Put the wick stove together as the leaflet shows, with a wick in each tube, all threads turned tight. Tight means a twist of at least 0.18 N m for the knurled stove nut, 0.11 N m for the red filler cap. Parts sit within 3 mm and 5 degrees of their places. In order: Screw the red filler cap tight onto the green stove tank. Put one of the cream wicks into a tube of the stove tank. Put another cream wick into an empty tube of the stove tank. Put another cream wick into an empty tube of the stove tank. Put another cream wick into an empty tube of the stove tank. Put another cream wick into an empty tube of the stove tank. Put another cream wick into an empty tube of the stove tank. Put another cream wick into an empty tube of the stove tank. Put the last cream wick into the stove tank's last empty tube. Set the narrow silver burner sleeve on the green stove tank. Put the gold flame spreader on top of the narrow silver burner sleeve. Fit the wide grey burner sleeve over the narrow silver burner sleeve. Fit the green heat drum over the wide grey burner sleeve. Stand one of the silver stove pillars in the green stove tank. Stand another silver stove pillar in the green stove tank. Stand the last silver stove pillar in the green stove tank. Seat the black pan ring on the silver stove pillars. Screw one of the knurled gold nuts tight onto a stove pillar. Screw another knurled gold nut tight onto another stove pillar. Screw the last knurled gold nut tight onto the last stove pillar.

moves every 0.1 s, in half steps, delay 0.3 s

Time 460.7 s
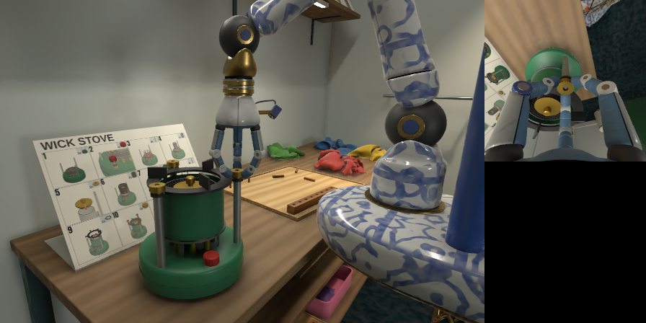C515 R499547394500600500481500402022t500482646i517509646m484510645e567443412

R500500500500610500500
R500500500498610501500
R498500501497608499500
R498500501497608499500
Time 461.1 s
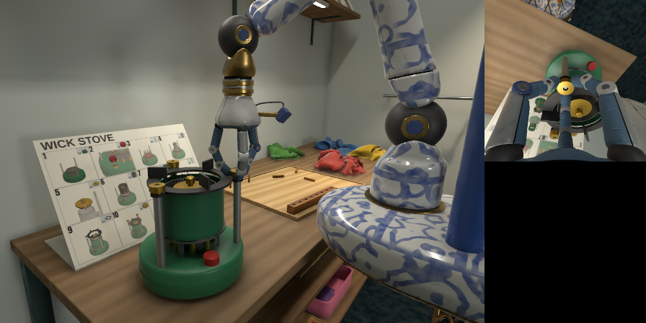C515 R499547394500600500415500448022t500482646i517509646m484510645e567443410

R498500501500610500500
R500500500500610500500i489495495m509494496
R500500500500610500500
R500500500500610500500
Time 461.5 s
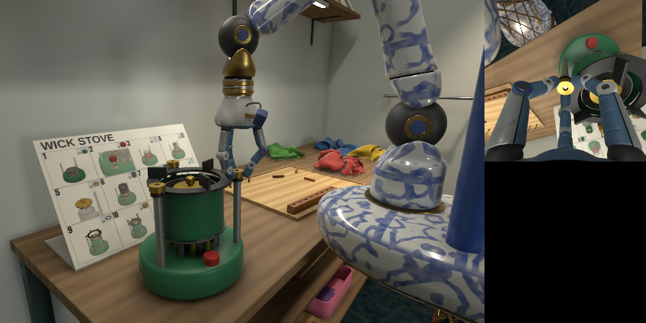C515 R499547394500600499404500527022t500482646i517509646m484510645e567443408

R498500501500610500500
R499500503497610499500
R501500502497610499500
R501500502500608500500
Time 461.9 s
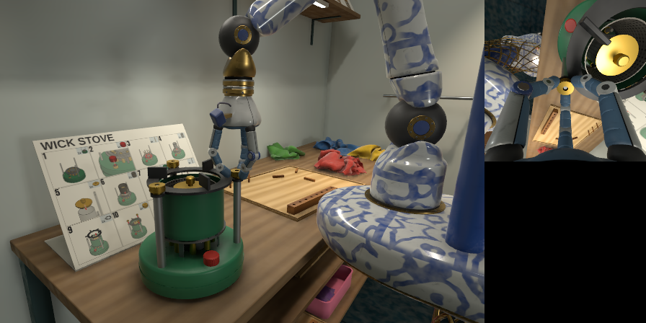C515 R499547394500600500455500589022t500482646i516510646m483510646e568442406

R500500500500608500500
R500500500500610500500
R501500502499610498500
R501500502499602498500
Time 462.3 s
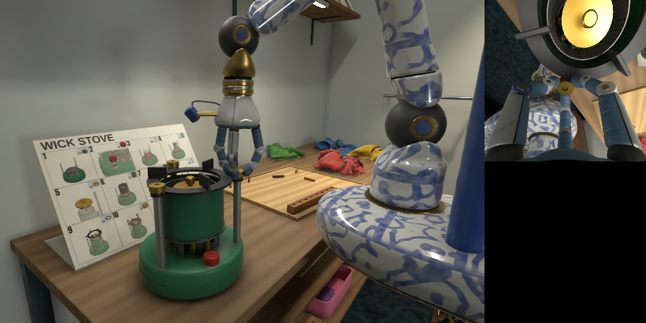C515 R499547394500600500534500594022t500482646i516510646m483510646e568442405

R500500500500564500500
R502500499500522500500
R502500499500504500500
hold
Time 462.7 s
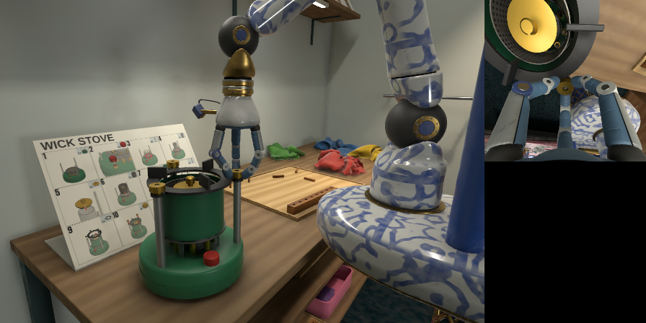C515 R499547394500600500590500544022t500482646i516510646m483510646e568442404

hold
R500500500500492500500t500508497i493496497m507496497
R500500500502478499500t500503499i497498499m503499499
R502500499502440499500t500499500i501500500m500501500
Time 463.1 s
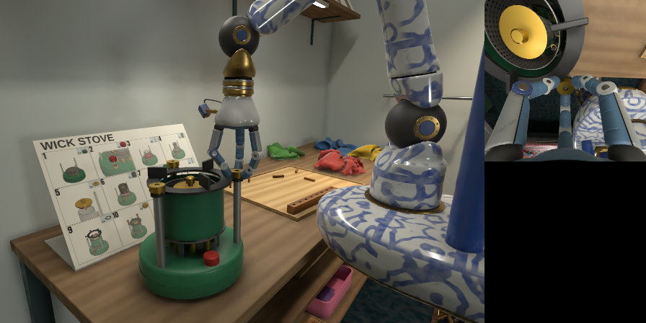C515 R499547394500600500592500540022t500482646i516510646m483510646e568442404

R502500499500404500500t500498500m499501500
R501500502500388500500t500498500i502500500m498501500
R500500500501386502500t500498500i502501500m498501500
R500498500501384502500
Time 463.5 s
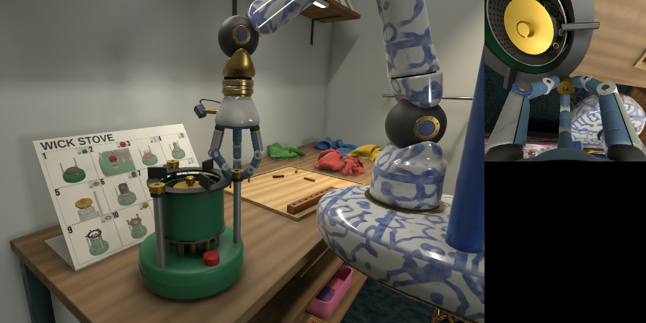C515 R499547394500600500574500567024t500481646i517511646m483510646e568442404

R501498502501384502500t500498500
R500500500500384500500i501500500
R500500500500386500500i501500500m499501500
R500498500501386502500t500499500i501500500e499500513
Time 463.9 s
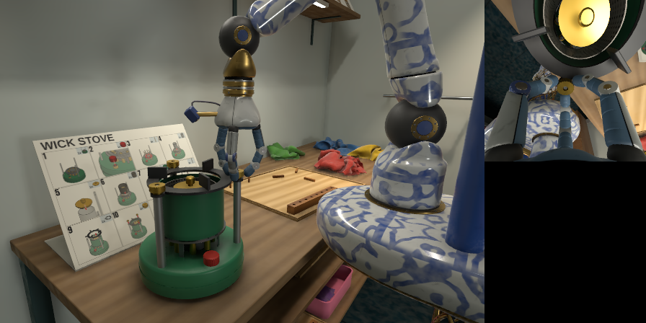C515 R499547394500600500498500600028t500478647i519512646m481511646e568442405

R500498500501386502500i501500500
R501500502500386500500
R500500500502384499500
R500500500501384502500
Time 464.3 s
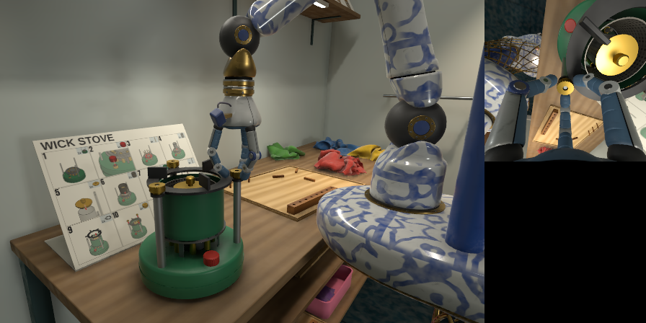C515 R499547394499600500422499563031t500477647i520512646m480512646e568442408

R500500500501384502500
R500500500501384502500
R500500500500386500500
R500500500502386499500
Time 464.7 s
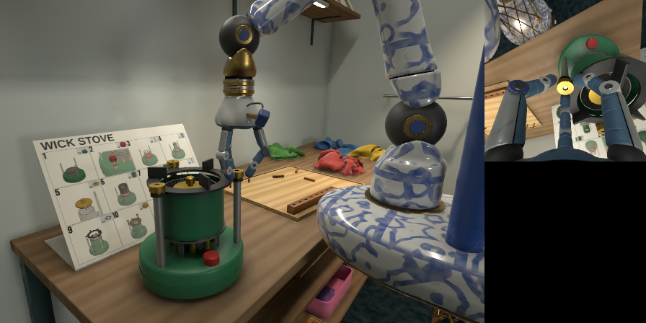C515 R499547394499600500402499481031t500476647i520512646m480512646e568442410

R500498500503386501500
R500498500501386502500
R501500502500386500500
R501500502500384500500
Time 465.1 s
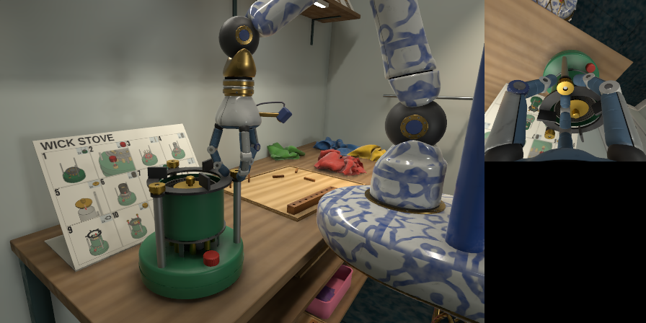C515 R499547394500600500451500413031t500476647i520512646m480512646e567443412

R500500500501384502500
R502500499501386502500e494506526
R502500499501386502500
R500500500501384502500
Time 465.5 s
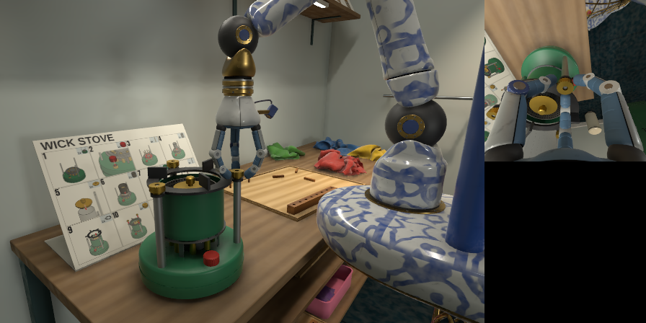C515 R499547394501600499535499406031t500476647i520512646m480512646e566444415

R500498500501384502500
R500498500501386502500
R501500502500394500500e486518545
R500500500500434500500
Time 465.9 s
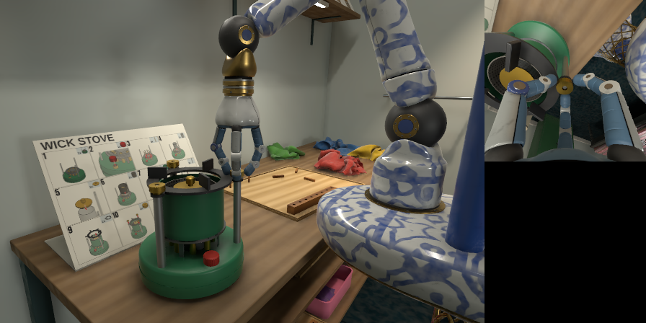C515 R499547394500600500594500466031t500476647i520512646m480512646e565445422

hold
hold
hold
R501500502500506500500t500503500i498499500m501499500
